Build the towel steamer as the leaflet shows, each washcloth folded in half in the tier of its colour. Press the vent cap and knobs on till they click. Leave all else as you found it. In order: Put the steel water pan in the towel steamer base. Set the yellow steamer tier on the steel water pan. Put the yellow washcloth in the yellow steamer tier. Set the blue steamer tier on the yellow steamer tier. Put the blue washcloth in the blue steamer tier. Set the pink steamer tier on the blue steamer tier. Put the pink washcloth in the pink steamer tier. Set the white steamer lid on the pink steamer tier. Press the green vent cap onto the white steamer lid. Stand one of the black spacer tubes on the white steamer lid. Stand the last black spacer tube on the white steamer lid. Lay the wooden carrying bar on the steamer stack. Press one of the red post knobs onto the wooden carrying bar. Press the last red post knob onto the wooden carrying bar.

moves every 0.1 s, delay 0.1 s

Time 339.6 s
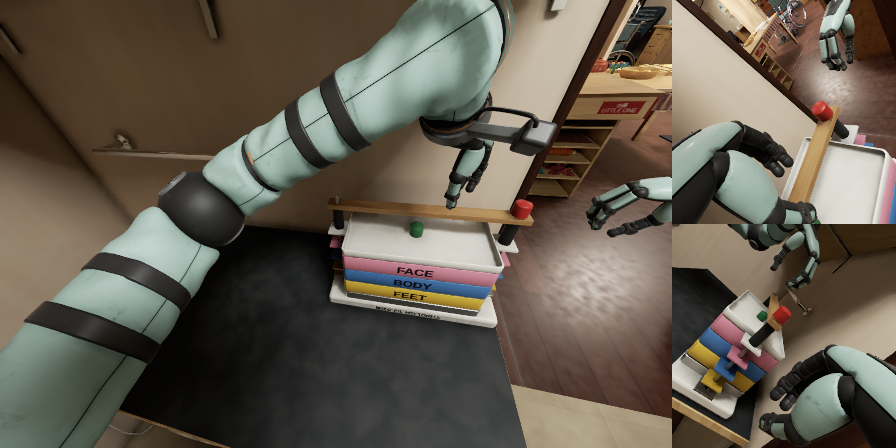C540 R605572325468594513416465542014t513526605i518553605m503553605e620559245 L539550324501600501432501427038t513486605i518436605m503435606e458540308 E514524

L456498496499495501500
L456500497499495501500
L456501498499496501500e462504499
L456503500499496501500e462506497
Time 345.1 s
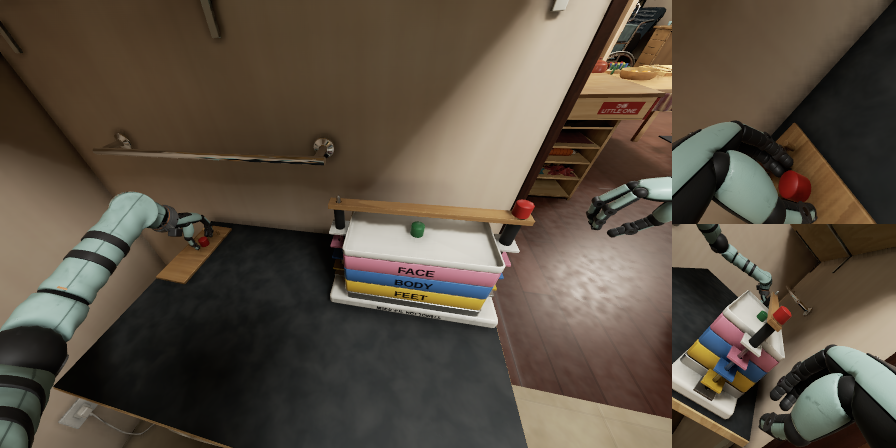C540 R606571325468594513416465542014t513526605i518553605m503553605e621559245 L399614377500600500475500403038t513486605i518436605m503435606e390578282 E514524

hold
Lt500493500i500504501m500505500
hold
Li500504500m500506500
Lt500495500i500506500m500506500
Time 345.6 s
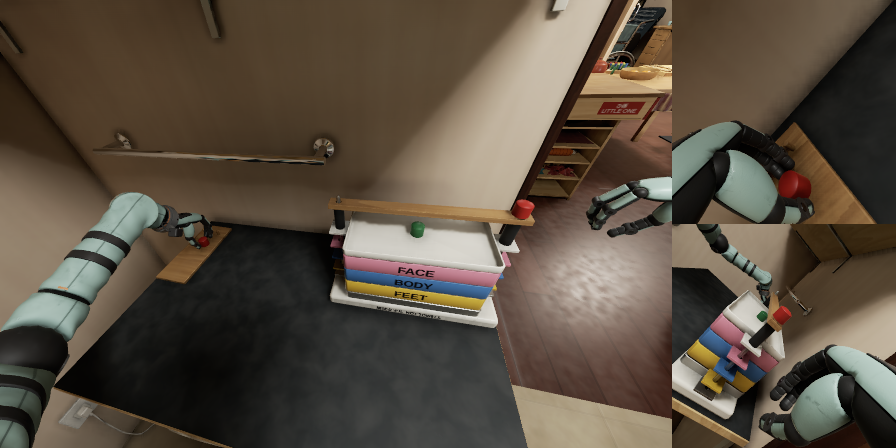C540 R606571325468594513416465542014t513526605i518553605m503553605e621559245 L399614377500600500475500403029t513481605i518439606m503439606e390578283 E514524

Lt499495500i500507500m500506500
Lm500506500
Lt500496500i500506500m500506500
Lt500500499i500505500m500501500
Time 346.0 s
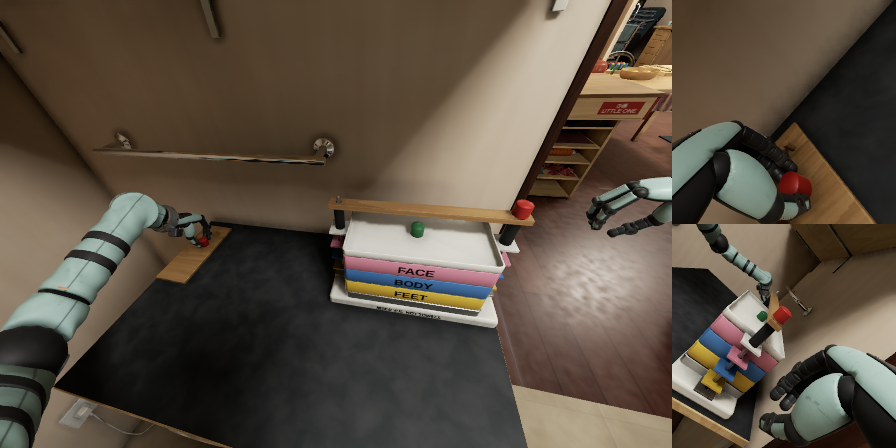C540 R606571325468594513416465542014t513526605i518553605m503553605e621559245 L399614377500600500475500403020t513477605i518445606m503445606e390578283 E514524

Lt500495499i499504499m500502499
Lt501490497i499505498m500502498
Lt501486496i499506497m500504498
hold
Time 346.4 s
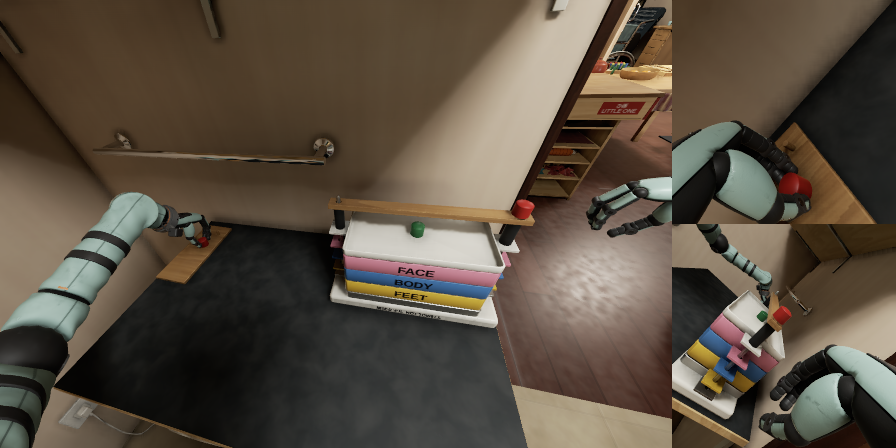C540 R606571325468594513416465542014t513526605i518553605m503553605e621559245 L399614377500600500475500403018t513477605i518447606m503446605e390578282 E514524

Lt501488497i500508498
hold
hold
hold
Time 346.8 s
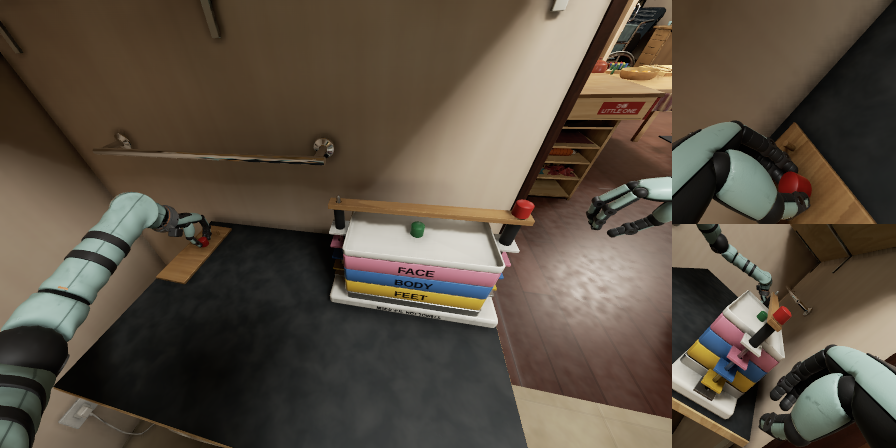C540 R606571325468594513416465542014t513526605i518553605m503553605e621559245 L399614377500600500475500403017t513476604i518447606m503446605e390578282 E514524

hold
hold
L501490498
L501482497
L503475492
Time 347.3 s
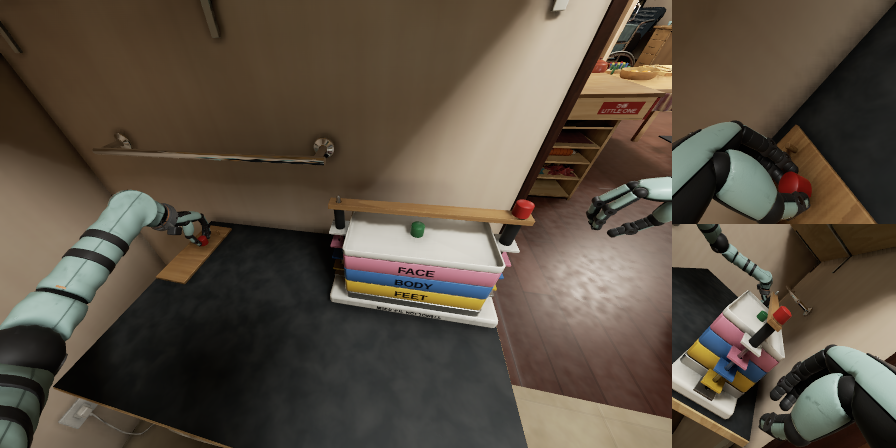C540 R606571325468594513416465542014t513526605i518553605m503553605e621559245 L399612377500600500475500403017t513476604i518447606m503446605e390578282 E514524

L506472485500501500500
L510475477500503500500
L514480472500505500500e486498484
L517483471500505500500
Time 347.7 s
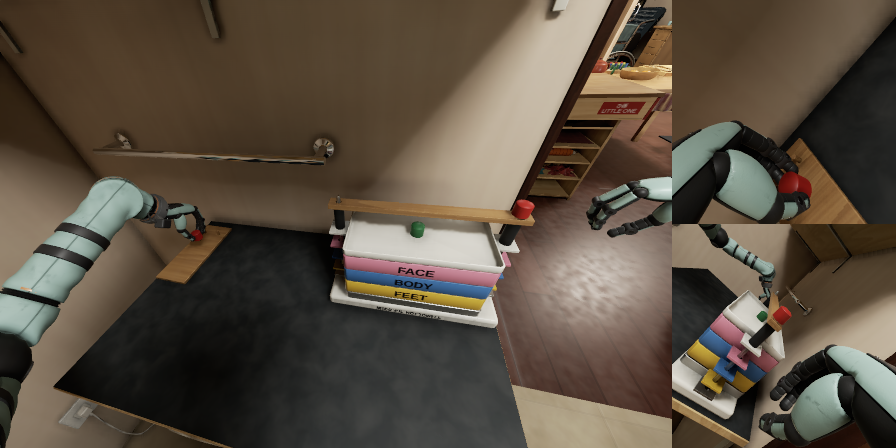C540 R606571325468594513416465542014t513526605i518553605m503553605e621559245 L403600368499600501471500404017t513476604i518447606m503446605e383574276 E514524

L519482472499504499500
L522479476499503499500
L524478480499503500500
L525478482500503499500
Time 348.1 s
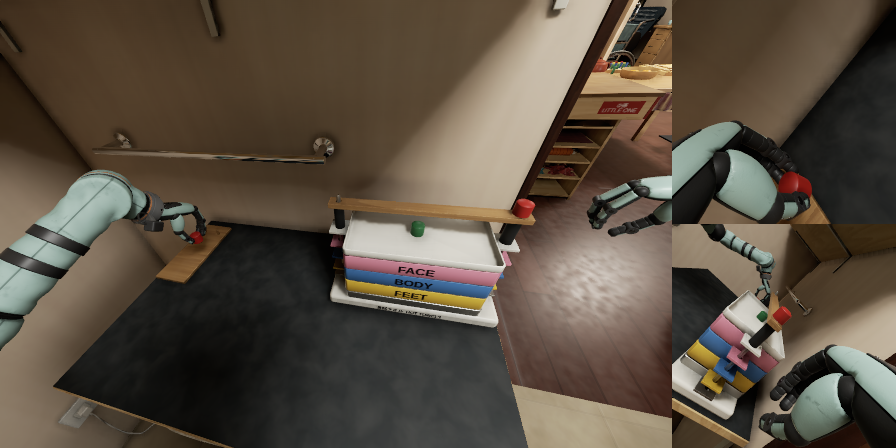C540 R605571325468594513416465542014t513526605i518553605m503553605e621559245 L411593359499600500467500406017t513476604i518447606m503446605e378571272 E514524

L526477484500503499500
L526476484
L526476485499502500500
L526477485500503500500e503490507
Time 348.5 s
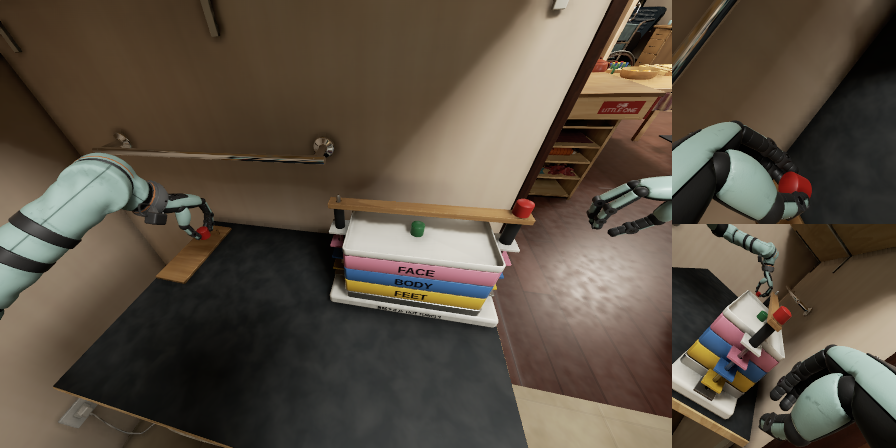C540 R605571325468594513416465542014t513526605i518553605m503553605e621559245 L422584352499600500464500407017t513476604i518447606m503446605e377564271 E514524

L526477484500503499500
L526477484500502499500
L526477485499502499500
L525476485500502500500
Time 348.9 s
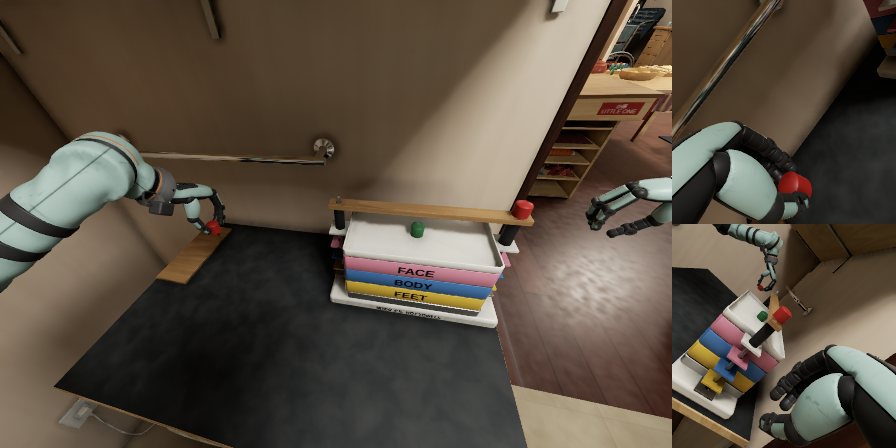C540 R606572325468594513416465542014t513526605i518553605m503553605e621559245 L434575346499600500461500408017t513476604i518447606m503446605e377558274 E514524

L526476485500502500500
L527478486500503499500
L528479488500503499500
L530481491e518497523
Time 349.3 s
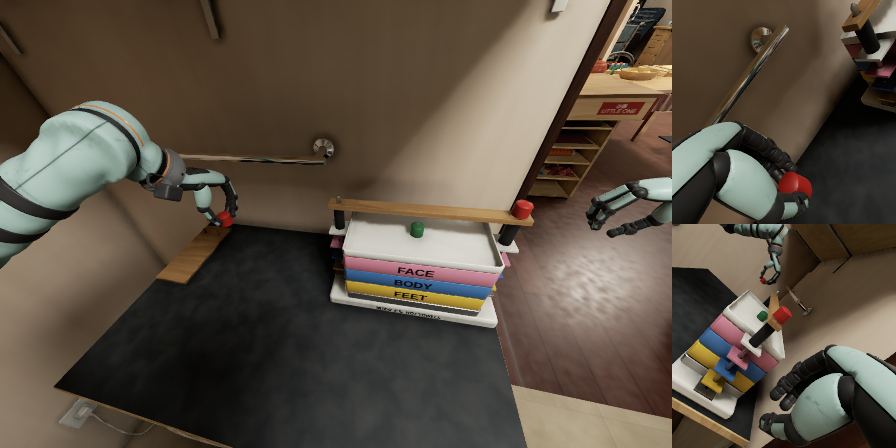C540 R606572325468594513416465542014t513526605i518553605m503553605e621559245 L446565341500600500457500410017t513476604i518447606m503446605e380551278 E514524

L532483494500502500500
L534485497500503500500t500489497
L535487499500503499500
L535488500500502499500
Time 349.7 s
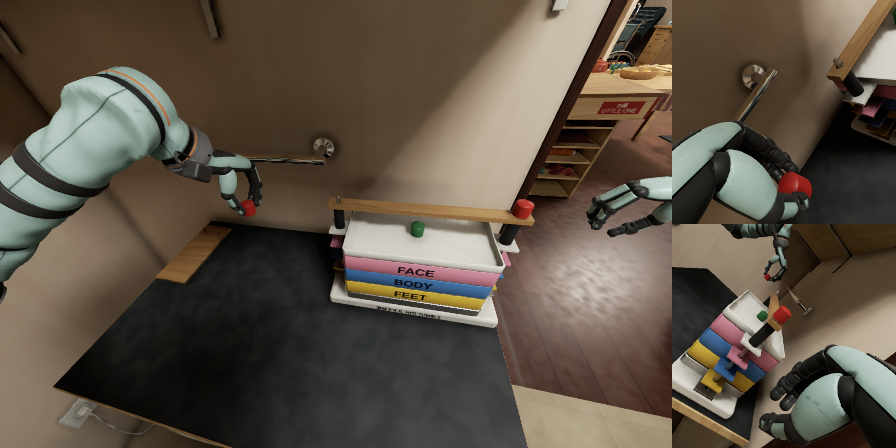C540 R605571325468594513416465542014t513526605i518553605m503553605e620559245 L460559338499600500454500411017t513476604i518447606m503446605e388549288 E514524

L534488501500502499500
L534489501500503500500
L535489501
L535489500501502499500e533498519
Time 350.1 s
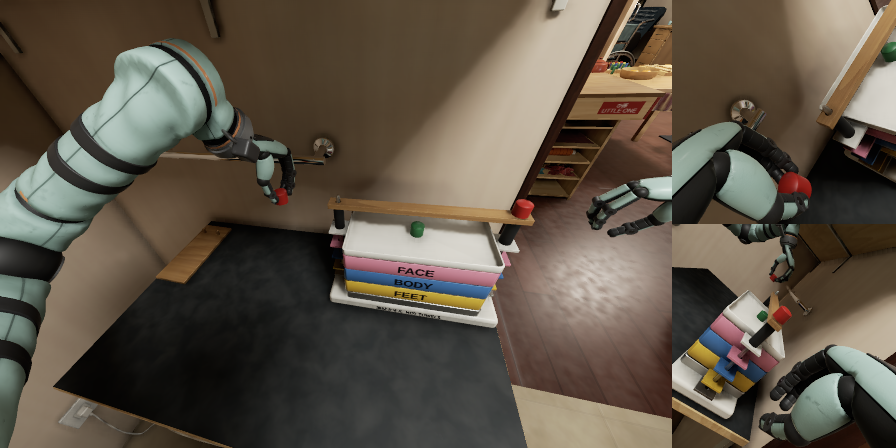C540 R605571325468594513416465542014t513526605i518553605m503553605e621559245 L476554339499600499451499413017t512476604i518447606m503446605e401546298 E514524

L535490501501503499500e534500517
L534495504500504499500e534502515
L533499506500504499500e533505513
L526503507501503500500
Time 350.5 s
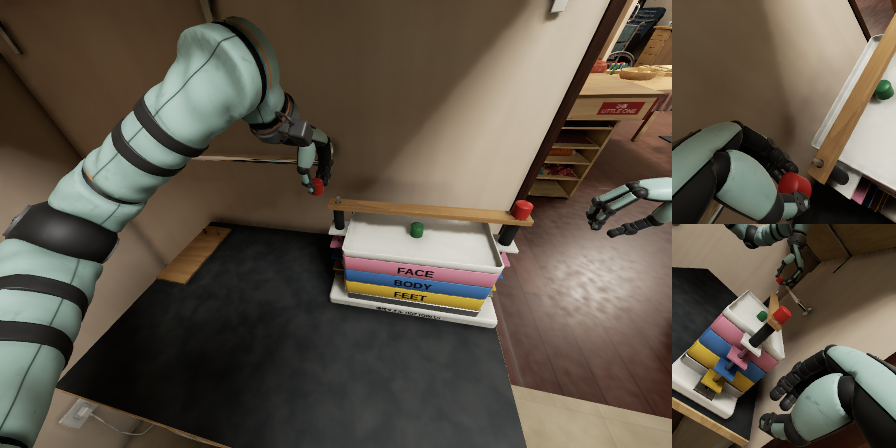C540 R605572325468594513416465542014t513526605i518553605m503553605e620559245 L491552341500600499447499415017t512476604i518447606m503446605e415545305 E514524

L517503505501503500500
L508501502
hold
hold
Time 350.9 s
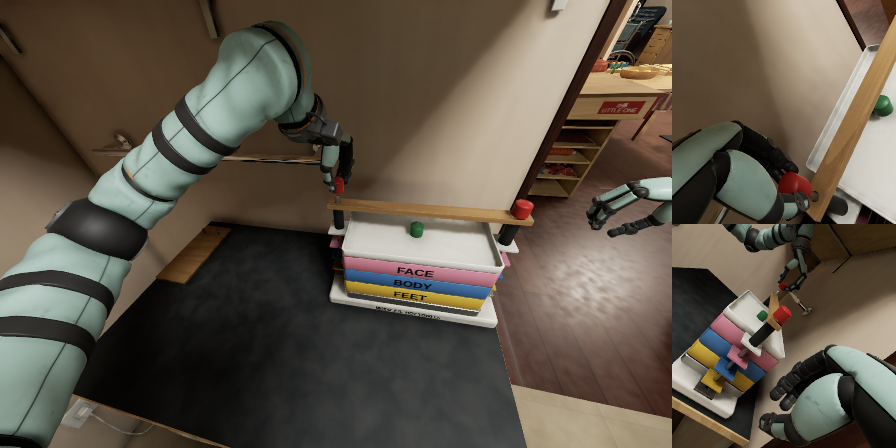C540 R605572325468594513416465542014t513526605i518553605m503553605e620559245 L498553343499600500445499417017t512476604i518447606m503446605e423546308 E514524

hold
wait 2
L498499499
hold
L498499499
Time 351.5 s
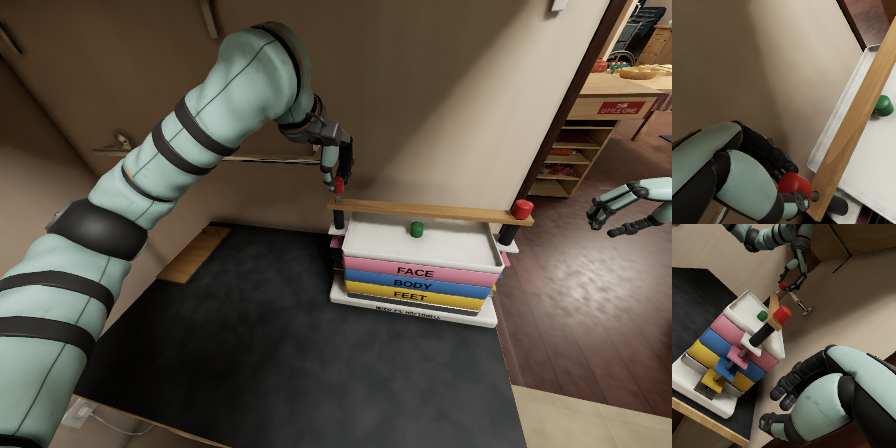C540 R605572325468594513416465542014t513526605i518553605m503553605e620559245 L498553343500600500445500417017t512476604i518447606m503446605e422546308 E514524

hold
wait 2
L499500500
L499503500
L499504500501500500500
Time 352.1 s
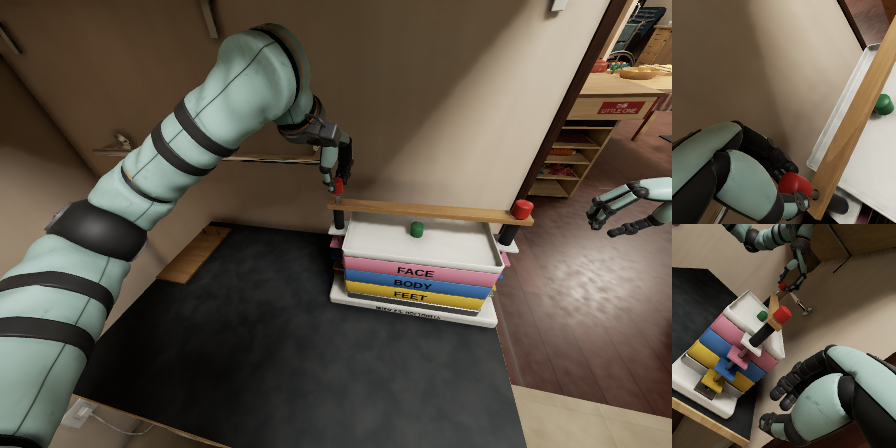C540 R605572325468594513416465542014t513526605i518553605m503553605e620559245 L498554343500600500445500417017t512476604i518447606m503446605e422546308 E514524

L499504499
L499504499
L499504499
L499503499
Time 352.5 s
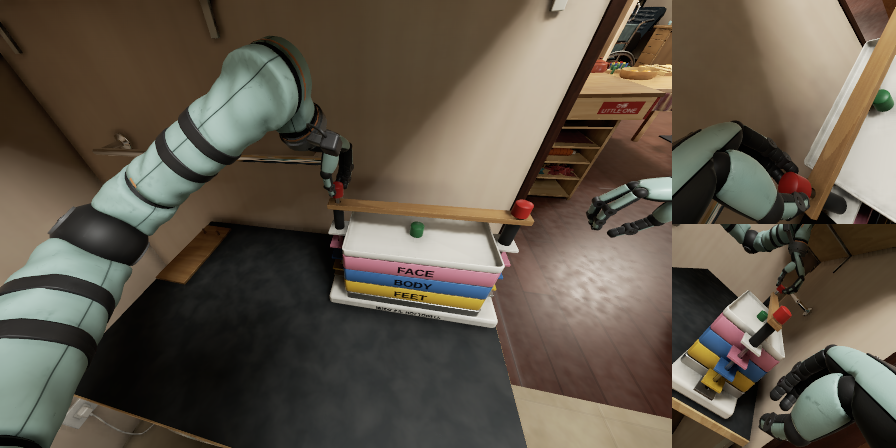C540 R605572325468594513416465542014t513526605i518553605m503553605e620559245 L498556344499600501445500417017t512476604i518447606m503446605e422548308 E514524

L499503499
L499504499
L499504499
L499504499
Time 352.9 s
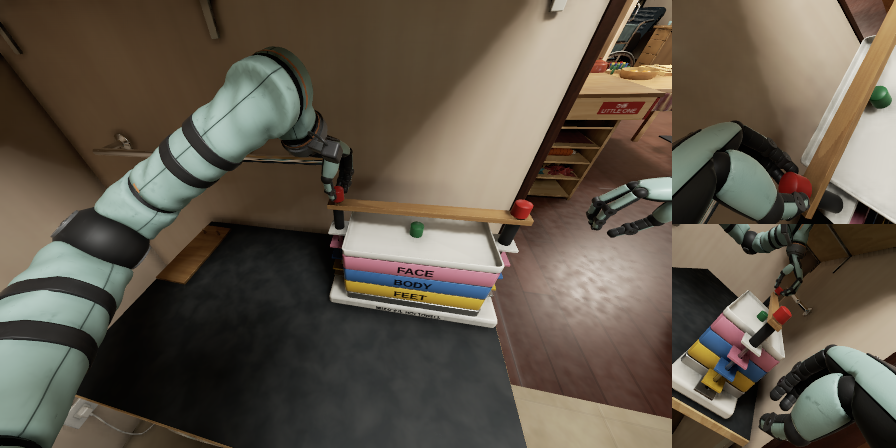C540 R605572325468594513416465542014t513526605i518553605m503553605e620559245 L498558344499600501445500417017t512476604i518447606m503446605e421550308 E514524

hold
L499499499
hold
L498499500
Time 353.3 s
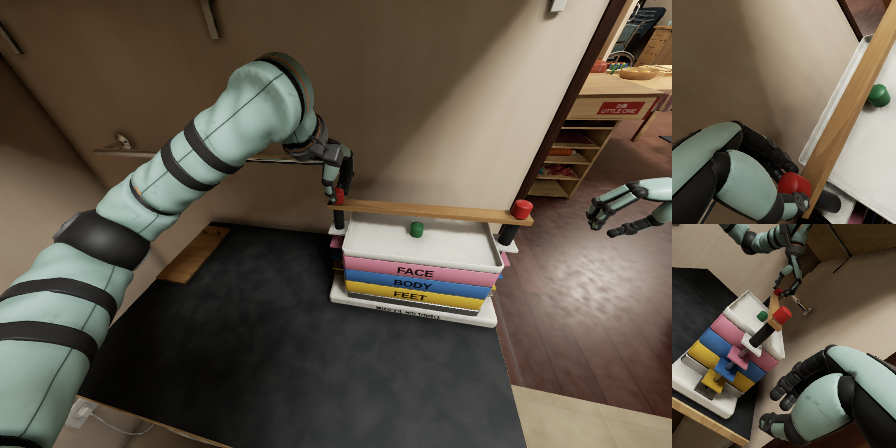C540 R605572325468594513416465542014t513526605i518553605m503553605e620559245 L498559344499600501445501417017t512476604i518447606m503446605e421550308 E514524

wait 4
Lt502482495i499512496m501506498
Lt503474490i499518492m501509496
hold
Lt503473489i498518492m500510496
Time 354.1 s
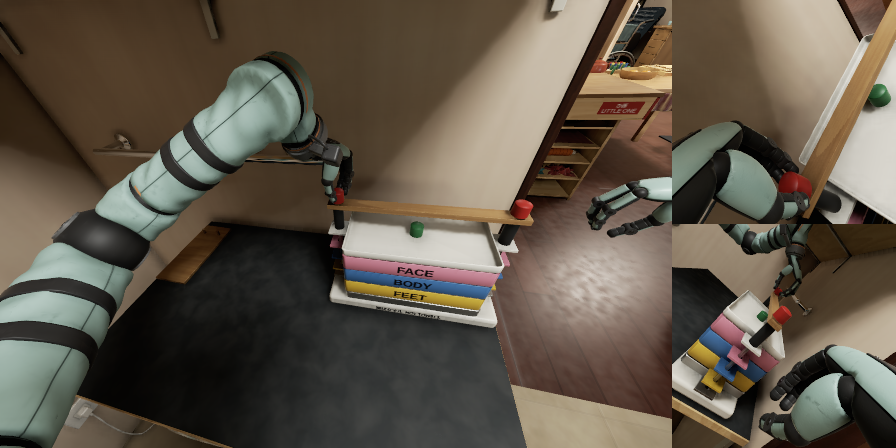C540 R605572325468594513416465542014t513526605i518553605m503553605e620559245 L498559344499600501445500417016t513476604i519448605m504447605e421550308 E514524

Li497517493
hold
L498502500
L498505500
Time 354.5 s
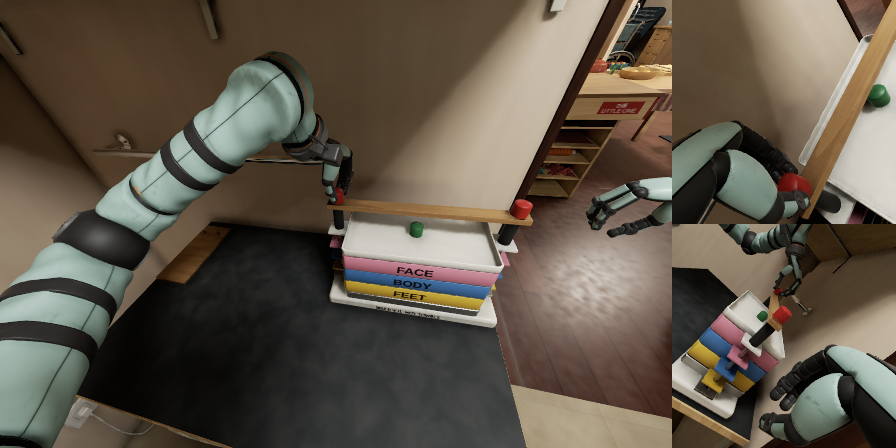C540 R605572325468594513416465542014t513526605i518553605m503553605e620559245 L498559344499600501445500417015t514476604i517448605m503447605e421550308 E514524

L498506500
L498506500
L498507500
L498508500t501475490
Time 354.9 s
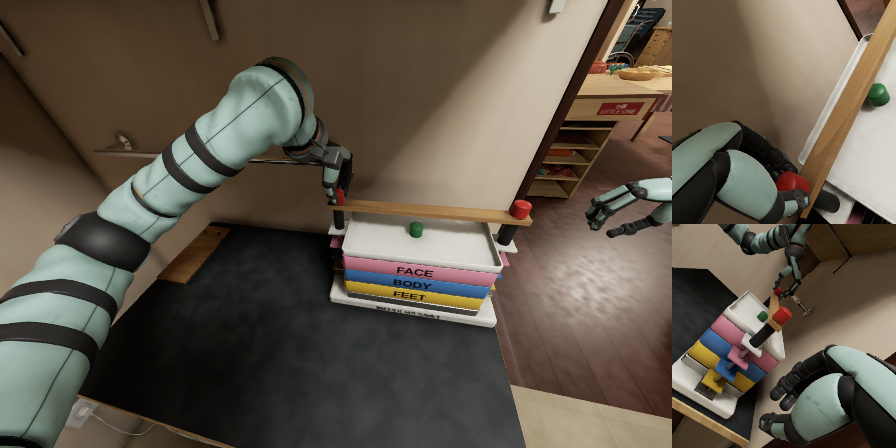C540 R605572325468594513416465542014t513526605i518553605m503553605e620559246 L498560344500600501445501417015t514475604i517448605m503448605e421551308 E514524

Lt502474490
hold
L498508501
hold
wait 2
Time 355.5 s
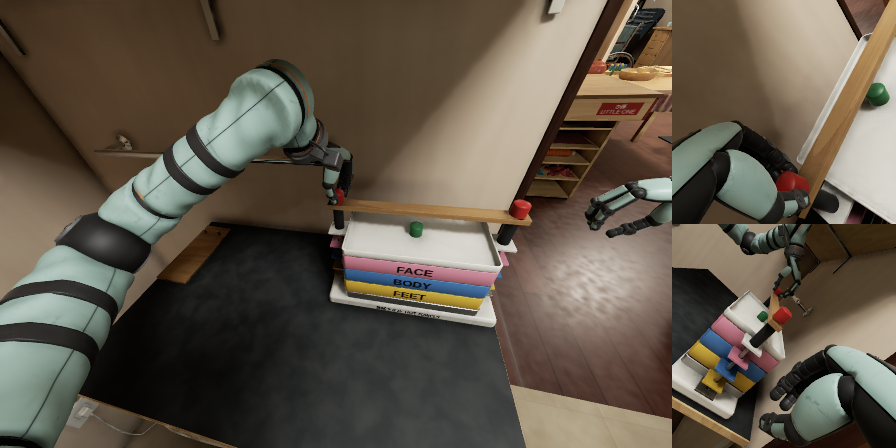C540 R605572325468594514416465542014t513526605i518553605m503553605e620560246 L498561344500600502445501417015t514475604i517448605m503448605e421552308 E514524

L498502501
L498503500
L498503500
L498500500
L498499500
